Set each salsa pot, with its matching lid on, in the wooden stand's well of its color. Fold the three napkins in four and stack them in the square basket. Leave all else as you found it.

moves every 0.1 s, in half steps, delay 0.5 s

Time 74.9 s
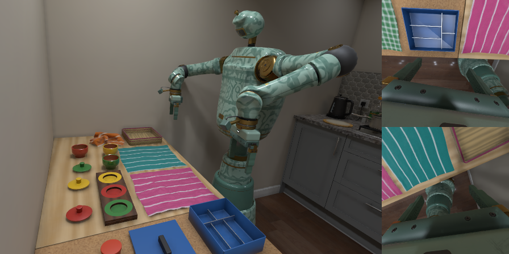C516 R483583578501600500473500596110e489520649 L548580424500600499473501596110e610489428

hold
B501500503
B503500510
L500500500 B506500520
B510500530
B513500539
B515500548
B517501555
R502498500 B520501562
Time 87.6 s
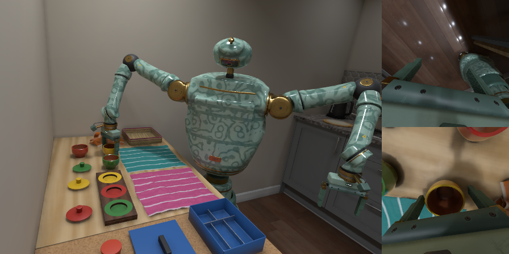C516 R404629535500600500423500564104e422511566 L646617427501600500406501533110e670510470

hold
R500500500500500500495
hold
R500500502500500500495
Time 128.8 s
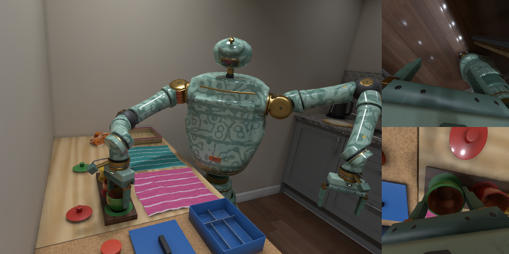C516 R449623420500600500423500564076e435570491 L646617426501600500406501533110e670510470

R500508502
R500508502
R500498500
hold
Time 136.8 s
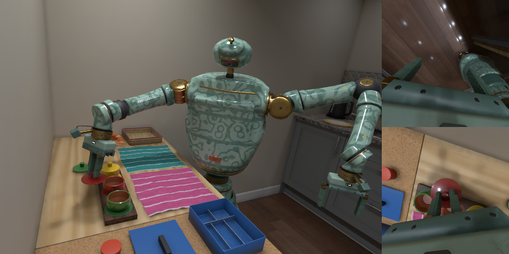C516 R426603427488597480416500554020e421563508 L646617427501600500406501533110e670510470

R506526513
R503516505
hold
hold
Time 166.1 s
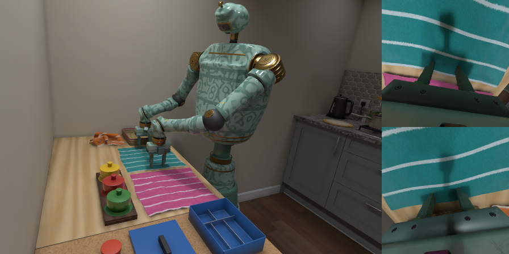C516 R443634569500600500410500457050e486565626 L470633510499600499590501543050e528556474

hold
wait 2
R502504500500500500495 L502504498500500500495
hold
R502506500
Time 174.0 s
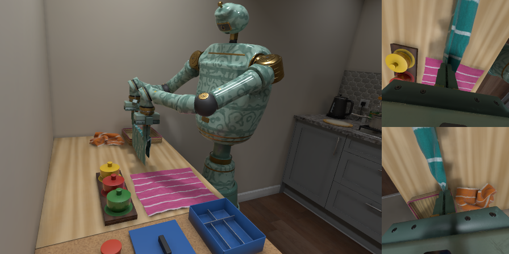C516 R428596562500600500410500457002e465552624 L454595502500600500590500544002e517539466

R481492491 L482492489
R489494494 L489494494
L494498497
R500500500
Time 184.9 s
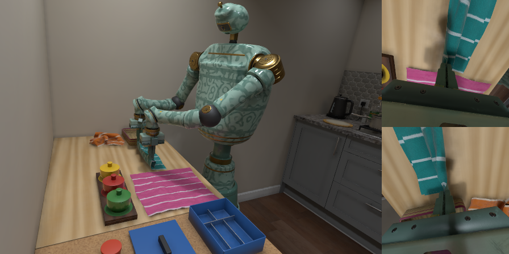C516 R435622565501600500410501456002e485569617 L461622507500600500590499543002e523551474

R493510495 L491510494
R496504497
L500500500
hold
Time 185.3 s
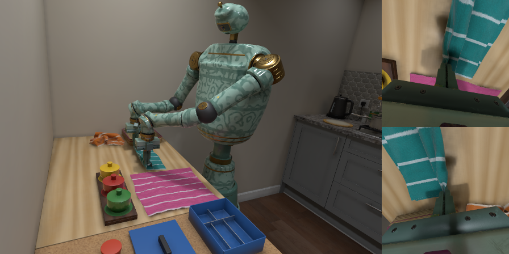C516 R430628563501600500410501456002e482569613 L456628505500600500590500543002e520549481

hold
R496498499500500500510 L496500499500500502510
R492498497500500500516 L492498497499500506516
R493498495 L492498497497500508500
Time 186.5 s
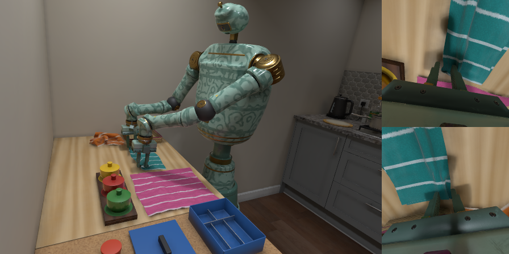C516 R426630560500600500410500457027e479569609 L452630502494600498590507543027e519548483

hold
hold
R500484500 L500486498
R500470500 L498470498
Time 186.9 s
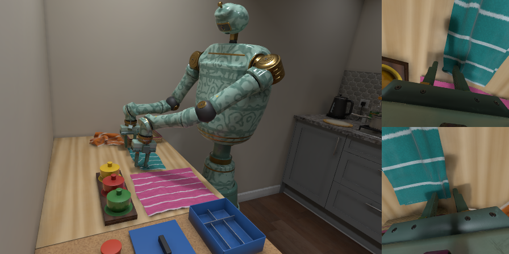C516 R424630560500600500410500457036e478569607 L450630502489599496590512543036e520549482

R504458501500502500500e504500503 L500456500500502500500
R510452504500506500500 L504450501500506498503
R513462504500516500500 L504460501500516498500
R513474504500524500504 L506476501501524496500
R515480505500530500500 L506480503501530494500
R517480507500530500500 L506480503499530494503
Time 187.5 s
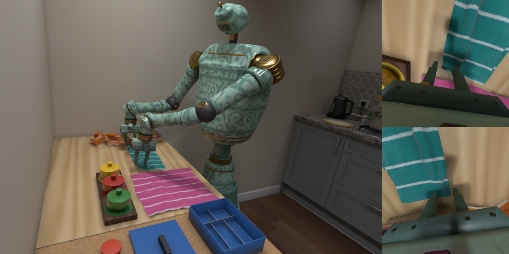C516 R424627559500600500410500457036e478568608 L450627501489599496590512543036e520549479

R521480508500530498500 L508478503499530494500
R521478506500530498503 L510478504501530494500
R521478506500530500500 L510480502501530494500
R521478508500530500500 L508478501501530494503
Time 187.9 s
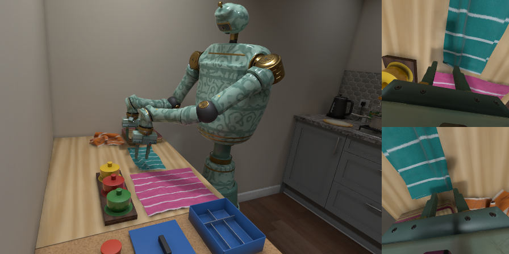C516 R427619560500600500406500467040e480569610 L451619502490599497594510533039e520548474

R521480508500528500500 L508478503501528494500
R519482507500526500500e514506502 L508482503501524496500
R515486505500520500500 L506486501501518496500
R510492502500512500503 L504490499500512498500
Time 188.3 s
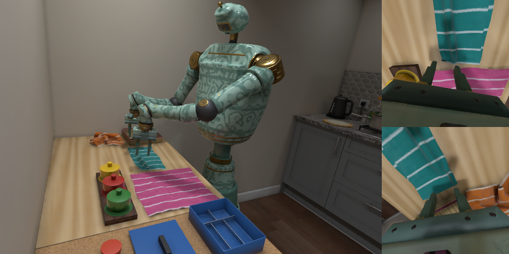C516 R431614562500600500401500490043e482570611 L452614502495600499599505510042e520546473

R504496501 L502496502500506498500
R502498502 L502500500
R502500502500500498500
R500500500
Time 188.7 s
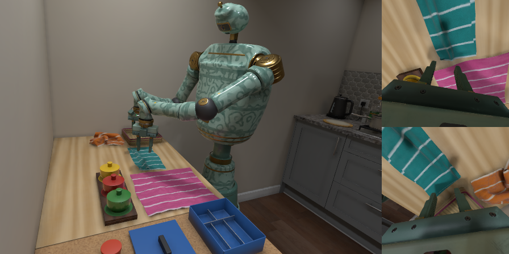C516 R435610563500600500400500509043e486571613 L454610503498600500600502491045e519545471

hold
hold
hold
hold
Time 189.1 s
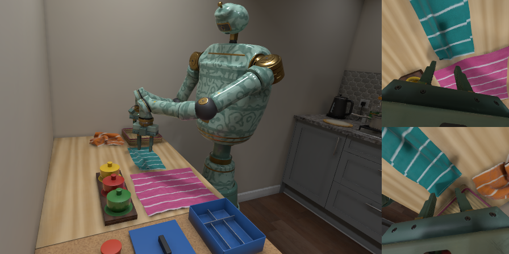C516 R436609564500600500401500517046e487571613 L455609503500600500599500484045e519544471

R500498498 L502498498 B500500499
R501498494 L503498496 B500500497
R501500492500498500500 L505500493500498500500 B500499496
R502500490 L506500491 B501499495
R502500488500498500500 L506500489500498500500 B501499493
R501498484500496500500 L508500487500496500500 B500499491
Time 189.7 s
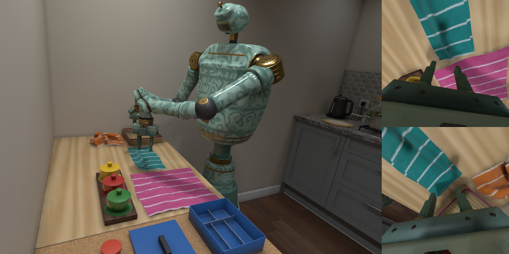C516 R436609564500600500401500517046e486571613 L455609503500600500599500484045e519544471

R501498482500496500500 L510498488500496500500 B500499490
R501498482500496502500 L511498486500496500500 B501499489
R502500478500494500500 L511500482500494500500 B501499488
R500500474500494500500 L512502478500494500500 B501498487
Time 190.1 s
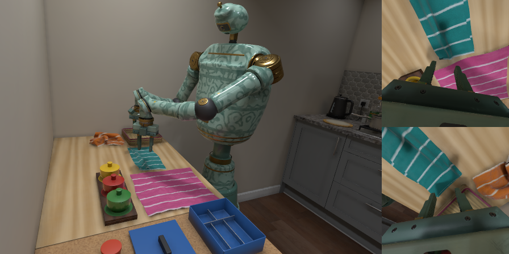C516 R436609563500600500401500517046e486571613 L455609503500600500599500483045e518545470

R500498474500494500500 L514500478500494500500 B501498486
R502500474500494500500 L514498478500494500500 B501498485
R503500472500494500500 L514498476500494500500 B501498483
R501498470500492500500e496504473 L515500472500492500500 B501498482
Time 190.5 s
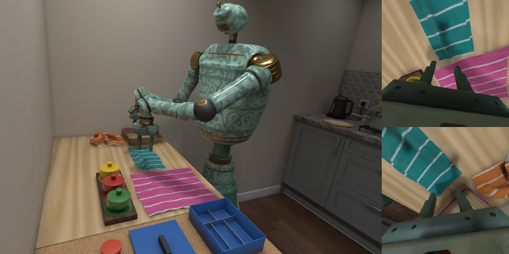C516 R436609564500600500401500517046e486571613 L455609503500600500599500483045e517545468

R499498467500492500500 L517500472500492500500 B501498482
R502498464498492500500 L519500471500492500500 B502498481
R502500464500492500500 L519498469500492500500 B502498480
R500500462500492500500 L518500466498492500500 B501497479
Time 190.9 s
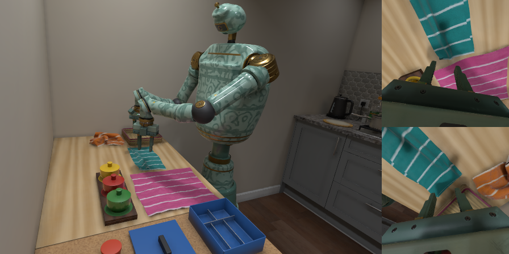C516 R436609563500600500401500517046e487571612 L455609503500600500599500484045e516547465

R502500462500492502500 L520500467498492498500 B501497478
R502498462500492502500 L521500469500492498500 B502497477
R503498458498490500500 L520500467500490500500 B502497477
R501498458500490500500 L520500463500490500500 B501497477
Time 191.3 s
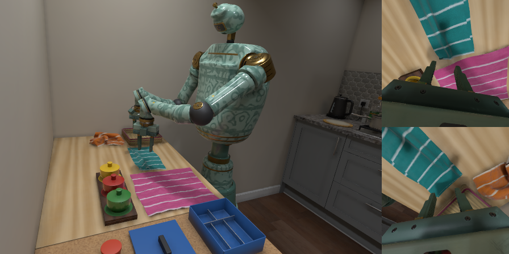C516 R436609563500600500401500516046e488572611 L455609502499600500599501484045e514547461

R503500458500490500500 L522500463500490500500 B501497476
R503498458500490500500 L524498463500490500500 B502497476
R501498458500490500500 L522498463500490500500 B502497476
R501500456500490500500 L520500463500492498500 B502497476
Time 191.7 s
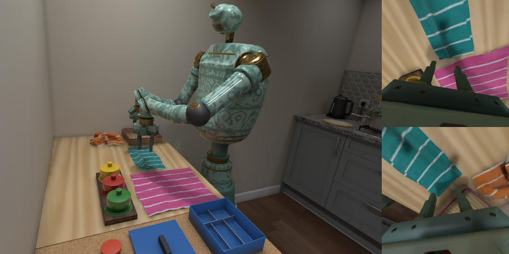C516 R436609563500600500401500517046e488572610 L455609503500600500599500484045e511548458

R503500456498492500500e495498467 L522500463500490498500 B502497475
R503498458498490500500 L522500463500490500500 B501497475
R501498456500490502500 L522500463500490500500 B501497475
R501500456500490502500 L522500463500490500500 B502497475
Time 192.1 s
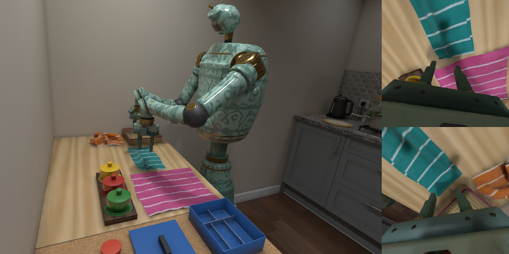C516 R437609563500600500401500516046e489571609 L455609503499600500599501484045e508548454

R501498458500490500500 L520500465500490500500 B502497476
R501500458500490500500 L520500465498490500500 B502497476
R503498458500492500500 L522498465498492500500 B501497477
R503498460500492500500 L522500465500492500500 B501498477
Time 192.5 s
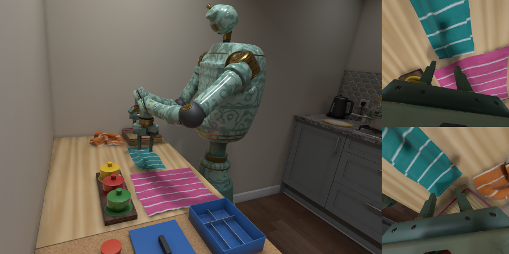C516 R436609563501600500401501516046e491570608 L455609502500600500599500484045e505548451

R503498460500490500500 L522500465500492500500 B502498477
R500498462500490500500 L520500467500492498500 B502497478
R500500462498492500500 L517500468500490498500 B501497479
R502500466498492500500 L519498471500490500500 B501497480
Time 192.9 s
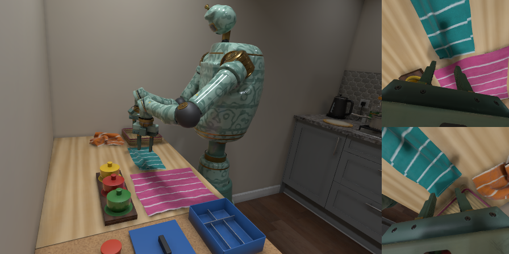C516 R436609563500600500401500516046e491569607 L454609503499600499599500484045e501547448

R504498466500492502500 L519498471500492500500 B501498480
R502498466500492502500 L517500470500494500500 B501498481
R501500468500494500500 L516500474500494500500 B502498482
R501500470500494500500 L516500476500492500500 B502498483
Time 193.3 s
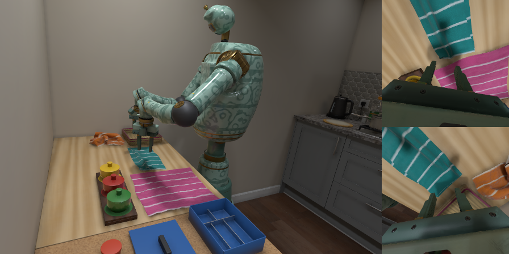C516 R436608563500600501401500516046e492567607 L455609502500600500599500483045e498546446

R500498474500494500500 L514500478500494500500 B501498484
R502498474500494500500 L512498478500494500500 B501498486
R502498476500494500500 L513498480500494500500 B501498487
R502500478500494500500 L511500480 B501498487
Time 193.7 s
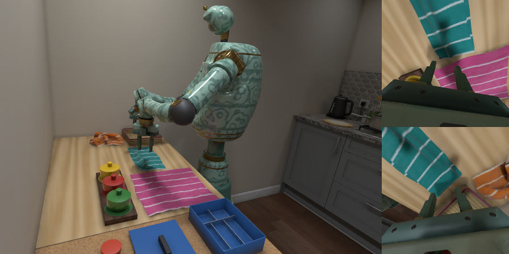C516 R436609563500600500401500516046e493566607 L455609502500600500599500483045e496544444

R501500480 L509500483500496500500 B500499488
R501498484500496500500 L509500485498496500500 B500499490
R500498486 L508500487498496500500 B501499492
R500500488500498500500 L508500489 B501499493
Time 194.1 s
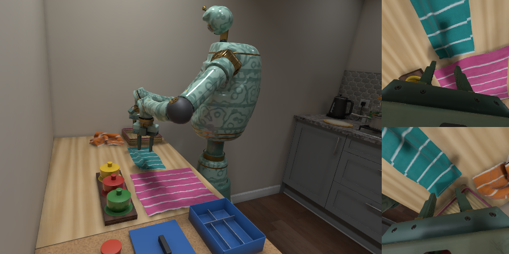C516 R436609563500600500401500517046e493565606 L455608503499600500599501484045e493543443

R500500490498498500500 L505500493500498498500 B500499494
R501498492 L505498493 B500500496
R503498494500498502500 B500500497
hold
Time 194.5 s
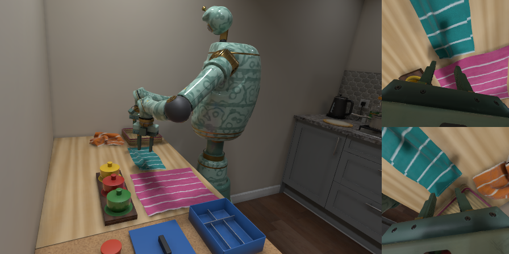C516 R436608563500600500401500517046e494563606 L455609503499600499599500483045e492541442

R500500500 L500500500
hold
hold
hold
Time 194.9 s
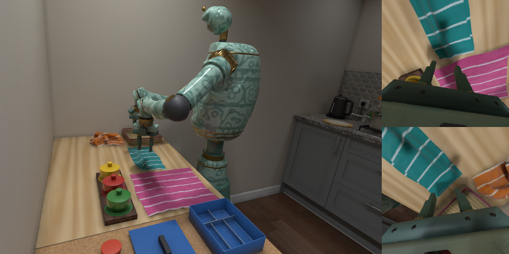C516 R436608563500600500401500517046e494563606 L455609503500600499599500483045e491541442

hold
R501498494500506502500
R501494484499514506500e497498504
R502492474500524512500e494496511
R506492464497534516500e492496513
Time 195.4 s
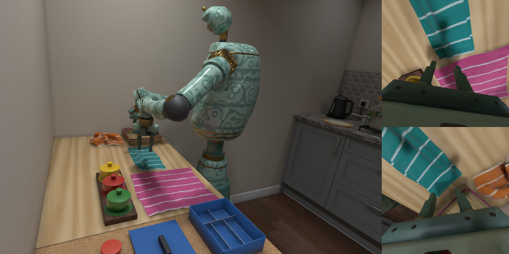C516 R436609563500600500401500517046e494563606 L455609503500600499599500483045e491540442

R513494456493542517500e491496515
R522500451489546516500e491496517
R533504449485548516500e491496519
R543510450482550513500e491494519
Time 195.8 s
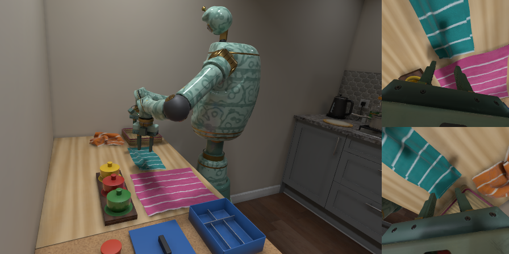C516 R436608561496600500403497524046e494563606 L455609503500600499599500483045e491540442

R552518454480548509500e491494519
R559524463481544503500e493494519
R561526472482538499500e493496519
R556524481482532497500e493496517
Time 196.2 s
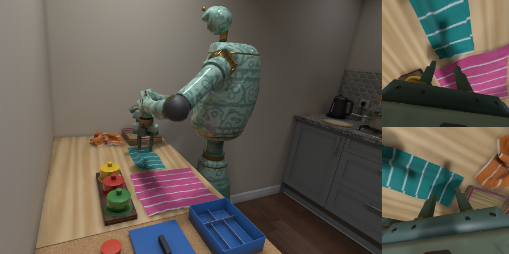C516 R440607551483599498417487554046e492562609 L455609503500600499599500483045e491540442

R546522489487526496500e496496513
R531514495492518497500e497496508
R516506499496508497500e497498504
R504502499
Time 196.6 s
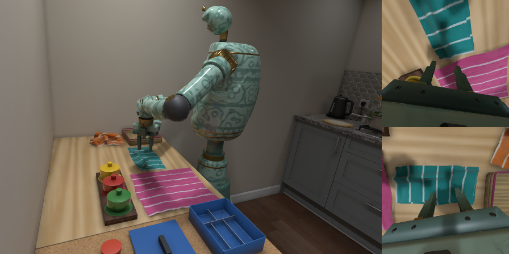C516 R452612542476597492441492580046e491561613 L455609503500600499599500483045e491540442

hold
hold
hold
R502500500 L493500503502508498500
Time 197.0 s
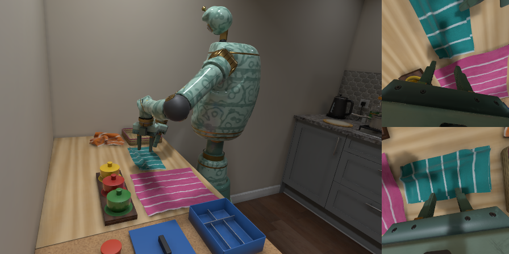C516 R460616540476596489455499589046e490560616 L455609503500600499599500483045e491540442

R502504500 L487502508505516497500
R500506500 L480502511505524495500
R500506500 L475502514507530495500
R500506500 L473504516507532495500
R502506500 L473504516507532493500
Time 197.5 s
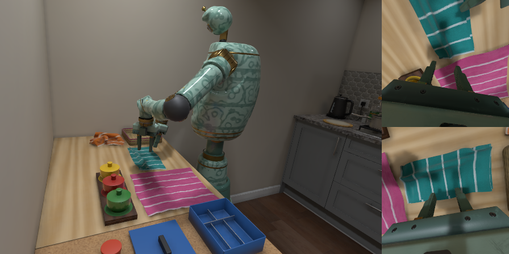C516 R460616540477597489456500590046e490560617 L455609503500600499599500483045e491540442

R502506500 L475504516507532493500
R502508502 L477506516507532493500
R500508500 L481508519507532493500
R500506500 L480510521507532495500
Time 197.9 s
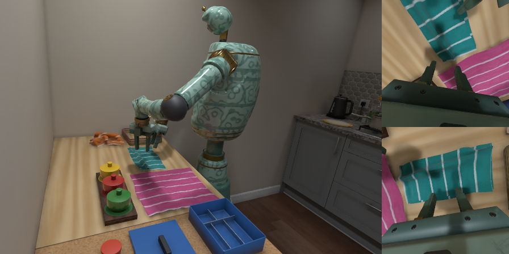C516 R460617540477597489456500590046e490560616 L450609505504600503594497466045e488541445

R502506500 L481514529509532495500
R502508500 L481518539509532495500
R500508500 L484524550509530497500
R500506500 L489530555509530497500
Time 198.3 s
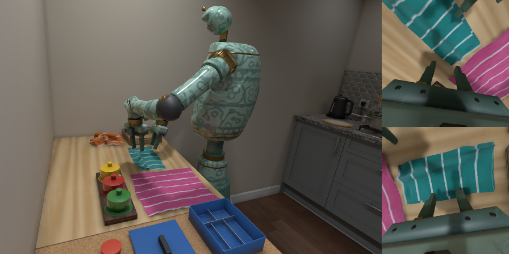C516 R461619540477597489456500590046e490561616 L445611508511599506583494444045e484542450

R502506500 L495530554509528497500
R502506500 L498528550508524499500
L498520538506518499500
R500502500 L498512524504512499500
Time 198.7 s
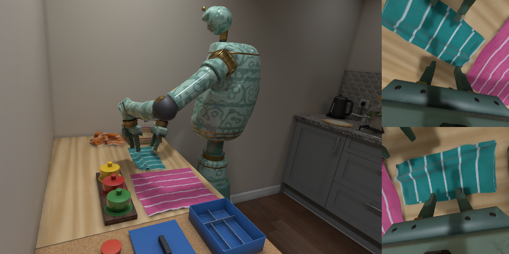C516 R461621540477597489456500590046e491561616 L440614515518598509566495425045e479545459

L500504512
L501502504
hold
hold
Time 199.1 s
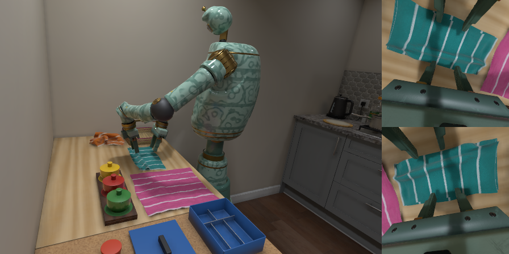C516 R461622540477597489456500590046e491561616 L439621526522597511549498413045e476550471

R502508502 L500508500
R502520502 L498520502
R500530500 L498530502
R500534500 L498534502
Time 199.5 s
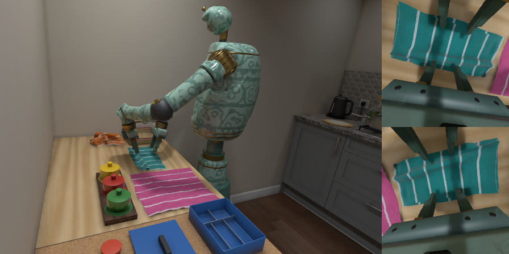C516 R461623540477597489456500590046e491561616 L438622530524597511544500410045e475550475

R502528500 L500528502
R502518500 L500518500
L500508500502500502500
R502502500
